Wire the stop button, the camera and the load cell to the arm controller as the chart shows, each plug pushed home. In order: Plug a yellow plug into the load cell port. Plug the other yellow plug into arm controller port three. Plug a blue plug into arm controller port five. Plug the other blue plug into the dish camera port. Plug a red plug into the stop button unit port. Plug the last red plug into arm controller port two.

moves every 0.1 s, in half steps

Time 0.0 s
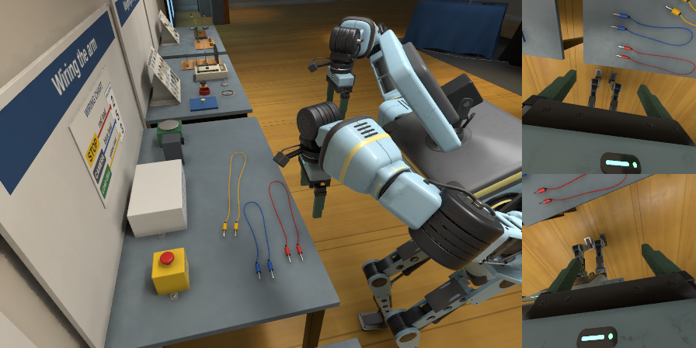C537 R560610483500600500485500599110e604572544 L530629394500600501486499599110e574588332

hold
L502504495
L505508484499496503500
L510520462498490505500
L518530438498482510500
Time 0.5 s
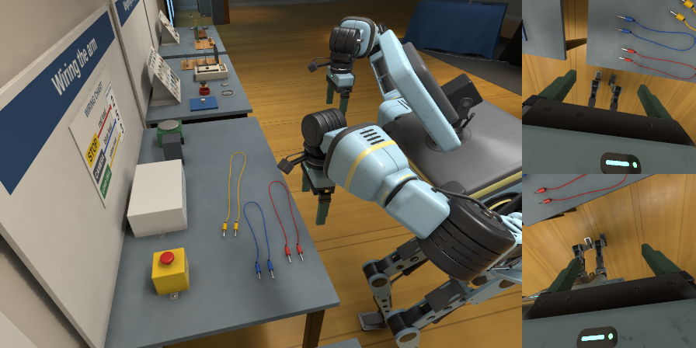C537 R560610484500600500485500599110e604572544 L531632388498600500481500598110e576588327

L526540421499476512500
L528544413497474513500e552514415
L528548408495472512500e554516420
L529546405493472512500e559518424
L529546405493472512500
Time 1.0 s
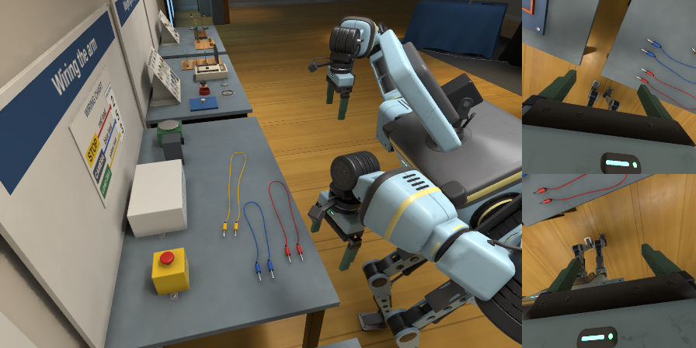C537 R560611483500600500485500599110e604572544 L539644364486599494457500590110e589593306

L529546405493472512500
L530546407493472512500
L531546409492474511500
L527542415494476510500e554548451
L523534429493480508500e546542462
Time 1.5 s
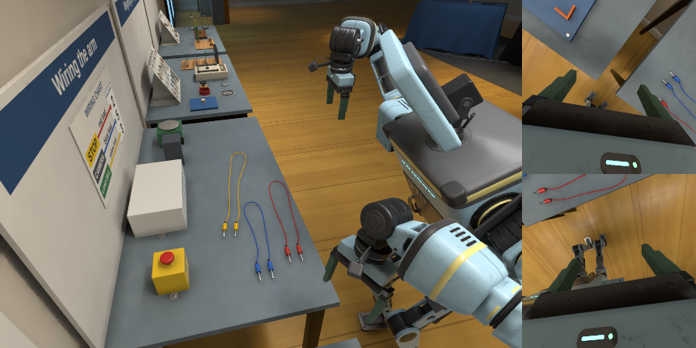C537 R560610483500600500485500599110e604572544 L547656340479596484437499578110e605604289

L516524447494486505500
L511516468496492502500
L505508487498496501500
hold
L500500500
hold
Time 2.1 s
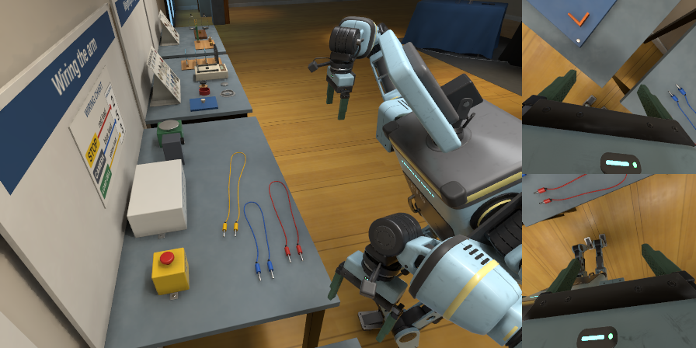C537 R560610483500600500485500599110e604572544 L549659334478595480433500574110e610608286

hold
B500499501
B501496503
B503492505
B504488508
B505484511
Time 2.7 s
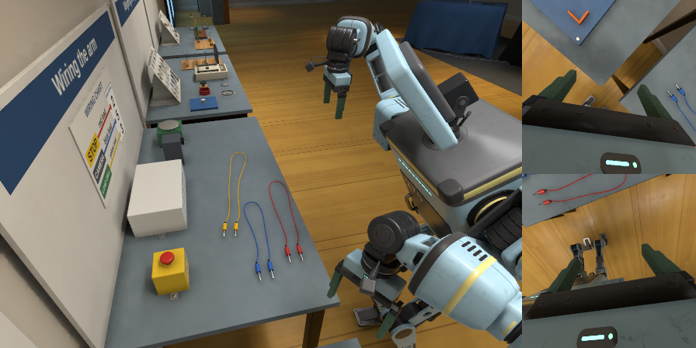C537 R558610485500600500484500599110e600572546 L549659335478595480432500573110e611608288

B506481513
B507478515
B509474518
B510471520
B510469522
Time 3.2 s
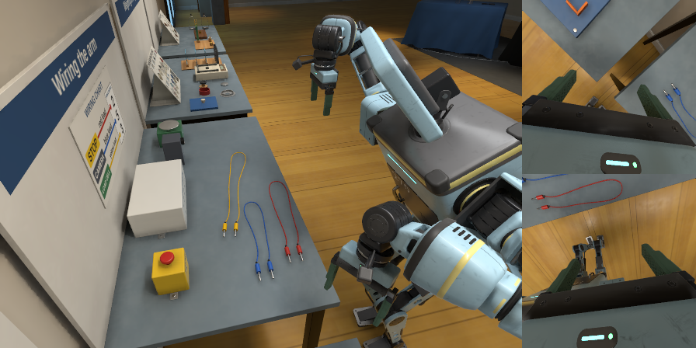C537 R547610492500600500477500597110e587572554 L548659342480595478427500568110e613608298

B511467523
B512465524
B512463525
B513462526
B513461527
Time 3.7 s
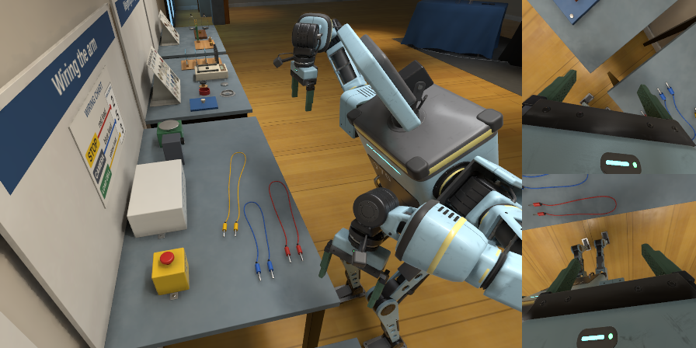C537 R533610499500600500469500595110e566572566 L547659350481595477422500562110e616608312

B513461527
B513462527
B513462527
B513463526
B512464525
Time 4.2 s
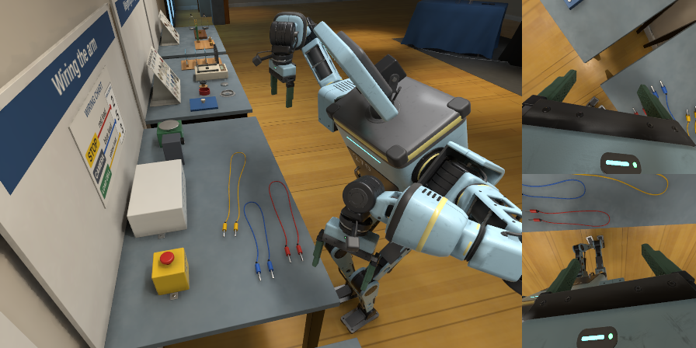C537 R515610507500600500459500591110e543572576 L545659360484595475415500553110e617608329

B511466524
B511468522
B510470520
B509473519
B508476517
